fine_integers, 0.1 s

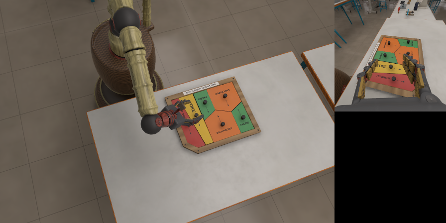R 612 19 161, 1 80 -60, 100 -2 -1, 80. Base. Camera 896 -401 1346, -27 25 -93, 57 82 6
61232,1903,16121,-16830,-16457,-8367,8032,0,0,0

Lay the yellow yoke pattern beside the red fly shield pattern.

61223,1012,16550,-16786,-16445,-8334,8034,-7,-10,0
